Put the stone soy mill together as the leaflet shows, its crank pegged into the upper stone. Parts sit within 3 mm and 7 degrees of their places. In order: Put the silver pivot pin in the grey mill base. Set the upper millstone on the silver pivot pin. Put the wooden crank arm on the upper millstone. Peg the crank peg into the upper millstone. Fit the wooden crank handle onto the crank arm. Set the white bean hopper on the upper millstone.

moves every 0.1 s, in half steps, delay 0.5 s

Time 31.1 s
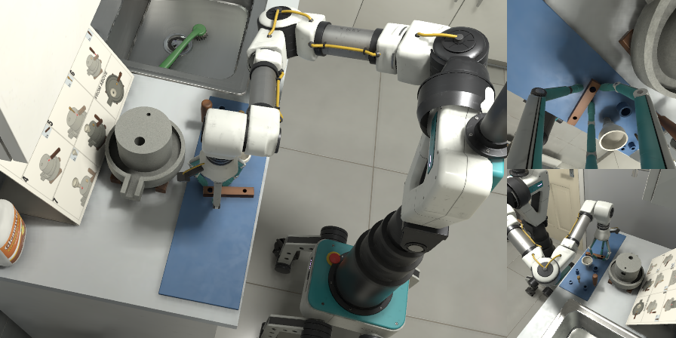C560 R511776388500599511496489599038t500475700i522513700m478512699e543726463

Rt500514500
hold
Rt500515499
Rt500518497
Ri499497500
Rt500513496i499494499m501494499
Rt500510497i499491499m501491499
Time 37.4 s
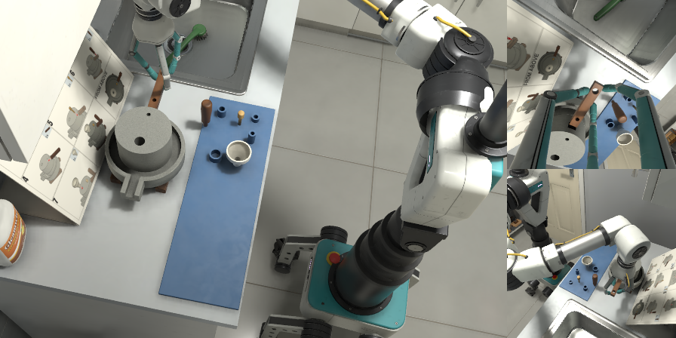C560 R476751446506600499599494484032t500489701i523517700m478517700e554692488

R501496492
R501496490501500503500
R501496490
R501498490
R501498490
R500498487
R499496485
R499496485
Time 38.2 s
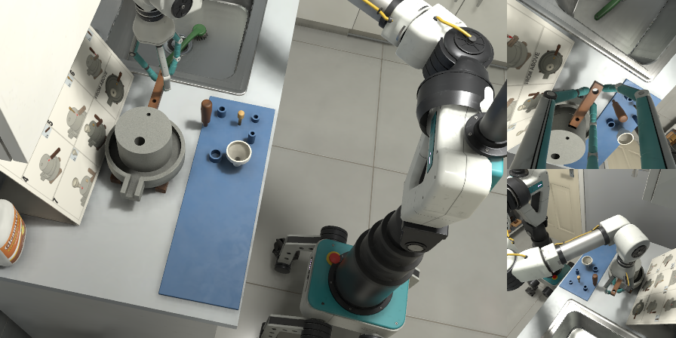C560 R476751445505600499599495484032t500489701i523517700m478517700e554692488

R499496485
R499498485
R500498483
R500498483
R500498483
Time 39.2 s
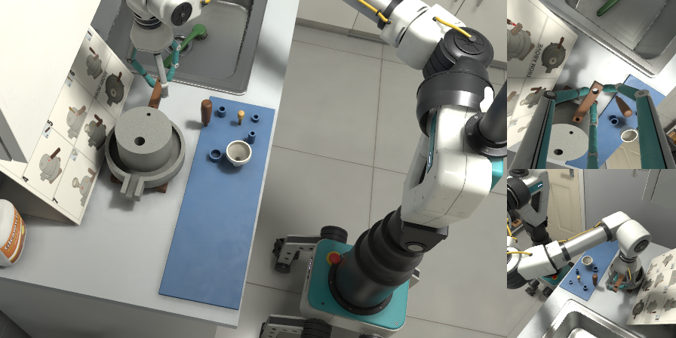C560 R475751440505600499599495484032t500489701i523517700m478517700e551692485

R499498485
R499498485
R499498485
R499498485
R500496487
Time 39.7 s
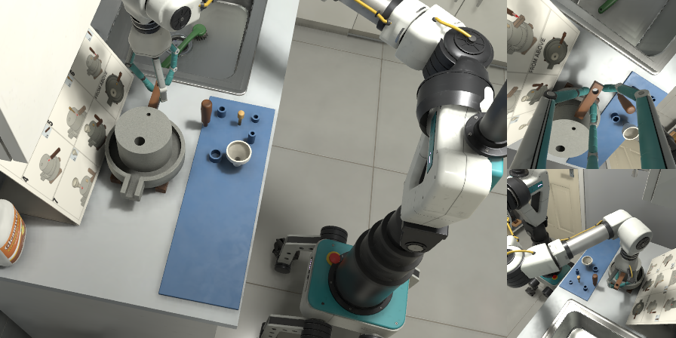C560 R475751437505600499599495484032t500489701i523517700m478517700e550691484

hold
hold
Rt500508497i499494499m500494499
Rt500503499i500498500m500498500
Rt500499500i501500500m499500500
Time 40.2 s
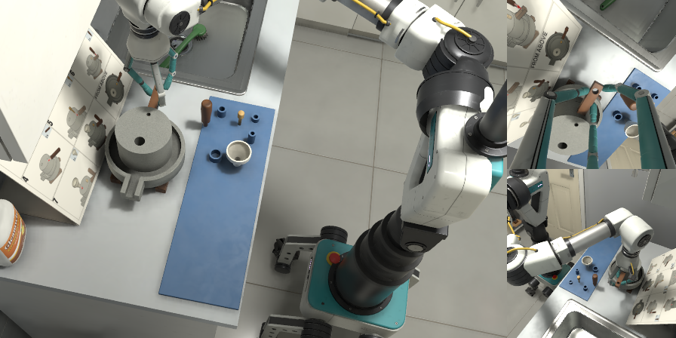C560 R474751434505600499599495484032t500489701i523517700m478517700e549691482

Rt500499500i501501500m498501500
Rt500499500i502501500m497501500
Rt500498500i503501500m497501500
Rt500494499i505502500m495501500
Rt500485499i509503500m490503500
Rt500480498i512504499m487504500
Rt500486499i508502499m492502500
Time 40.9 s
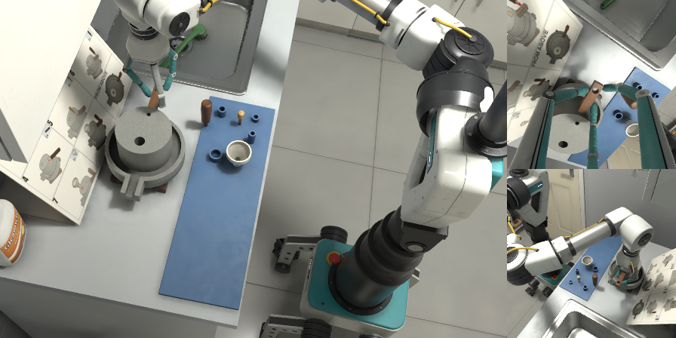C560 R474751434505600499599495484036t500487702i524518700m477519700e549691482

Ri502499500m497500500
Rt500500499i498498500m498499500
Rt500501500i497497500
Ri496498500m498499500
Ri496498500m498498500
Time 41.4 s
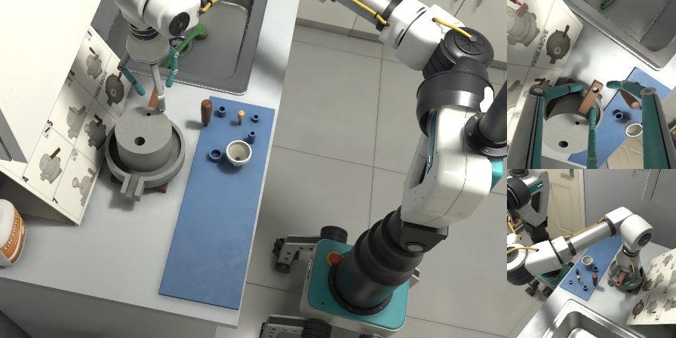C560 R474751434505600499599495484067t500465700i537522700m465522700e549691482

Ri496498500
Ri497498500m497498500
hold
R501496498
R501486498
R503474499497500501500
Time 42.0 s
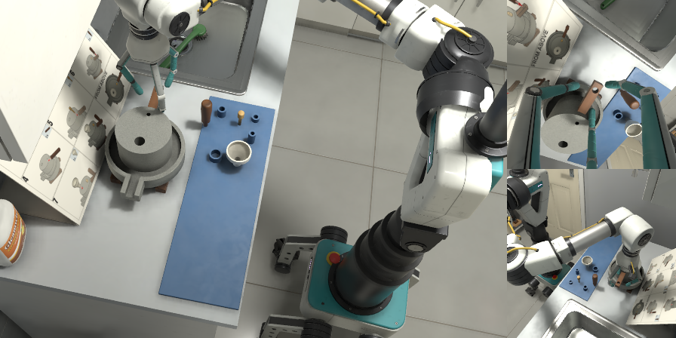C560 R474751434505600499599495484061t500466700i531518700m465521700e549691482

R513464500487500512500m497499500
R530462504472502526500m501501500
R554472511453504543500m503500500
R575482516437504556500m505500500
R596494517429504562500m505498500e739570647
R612498514431506562500m504498500
R627502507448506545500m504498500
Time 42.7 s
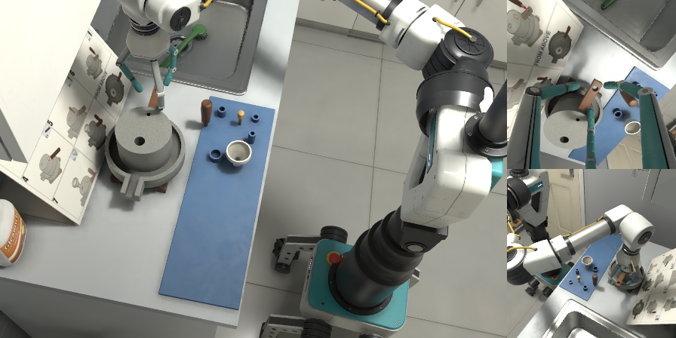C560 R475747434501600495599498484062t500466700i530517700m462519699e553691488

R633506501472506524500
R628512493507504492500
R615522486536502464500
R593532482559502442500
R574542484570502436500e341488462
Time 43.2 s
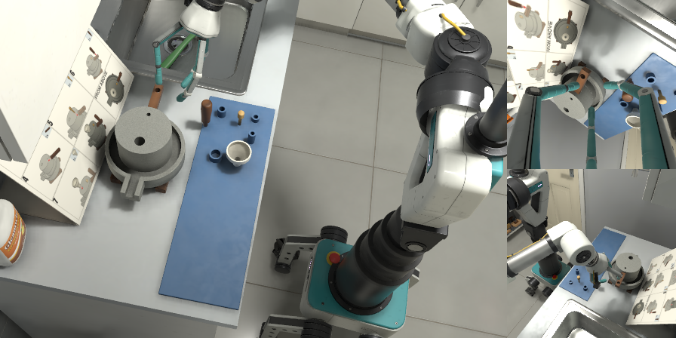C560 R490744435461580454592530474057t500466700i530517700m468518700e600702515

R553546489568502441500
R536550494557502453500
R523546495539502467500
R514540497521500482500
R509524499509500493500
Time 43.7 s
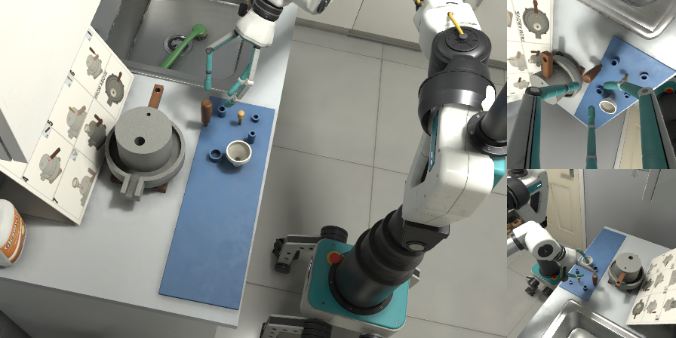C560 R518751434477593473596516475056t500466700i530517700m470518700e599700515

hold
hold
hold
hold
R499502497t500506500i495497500m504497500
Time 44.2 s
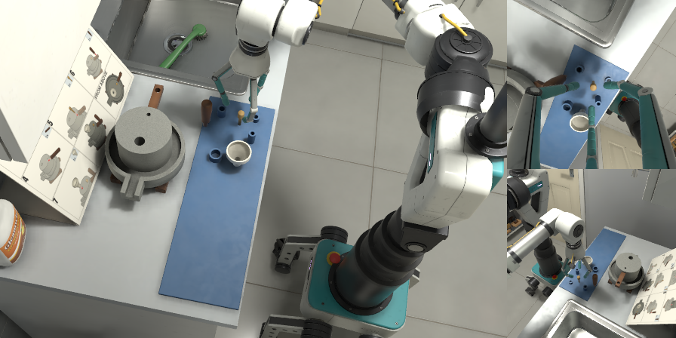C560 R524761435500600499597500477056t500466700i530517700m470518700e580701507

R499510497t500511500i490494500m509494500
R501520498t500513500i489494500m511494500
R501528498t500513500i489494500m511494500
R503526499t500511500i490494500m511494500
R501520498t500506500i495497500m505497500
R501510498t500503500i496498500m504497500
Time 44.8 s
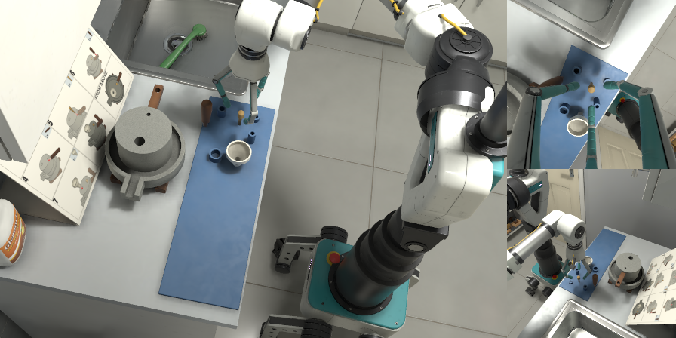C560 R524762435500600500597500477049t500470700i527516700m472516700e579701507

Rt500505498i494496498m505497498
Rt500501500i498499500m502499500
Rm502499500
hold
Ri498499499
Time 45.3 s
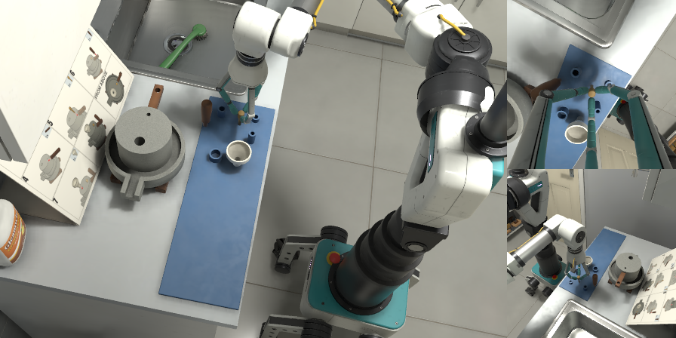C560 R524767435500600500597500477015t500487700i512507700m487507700e580704507

Rm503499499
Rt500501499
Ri498498499
Rm503498499
hold
Ri497499499
Rm504499499
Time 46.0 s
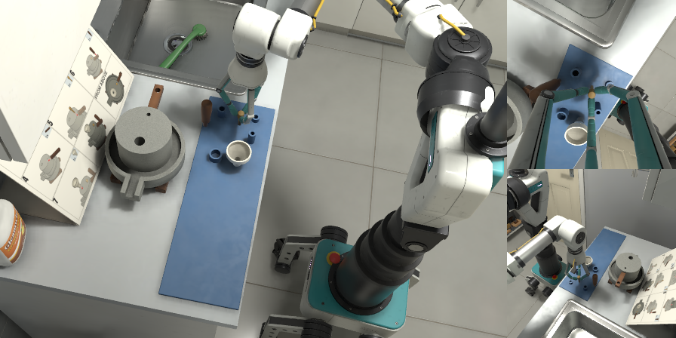C560 R524767435500600500597500477013t500487700i511507700m489507700e580704507

Rt500502500
Ri496499499m504498499
Rt500503499i495498498m505497498
Rt500509496i488494495m512493495
Rt500514494i481489492m519489492
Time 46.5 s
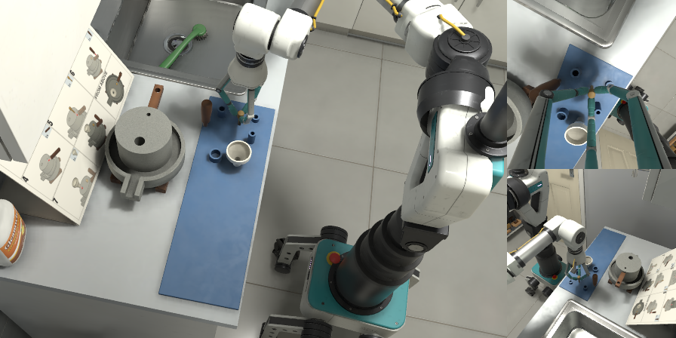C560 R524767435500600500597500477013t500487699i511506700m489506700e580704507

Rt500516494i479488491m522488490
Rt500514495
hold
hold
hold
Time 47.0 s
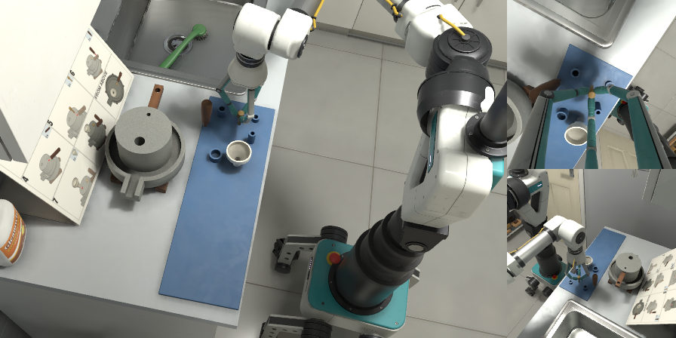C560 R524767435500600500597500477010t500489698i510506699m490506699e580704507

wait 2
R503488497
R501474496
R497448497500502500500
R487426493500508500500
R469406487500520500500
R450400478500534500500
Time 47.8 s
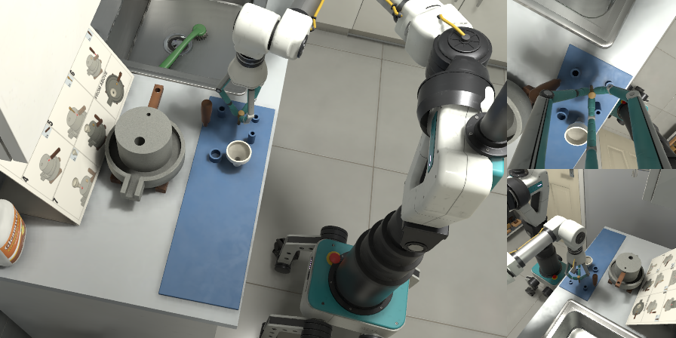C560 R524767435500600500597500477010t500489698i510506699m490506699e580704507

R428402470500550500500e439442463
R413414465498560499500e435428456
R401426462498568499500e433430449
R395440460498572499500e432448442
R391454459500574500500e430466435
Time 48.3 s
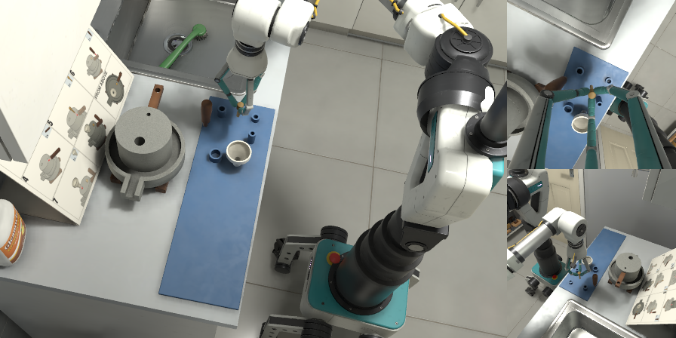C560 R521754434499600500595500470010t500489698i510506699m490506699e575697505

R391464459500574500500e433474432
R393472460499574502500
R397478461499570502500
R410488466499562502500
R427496472497552501500
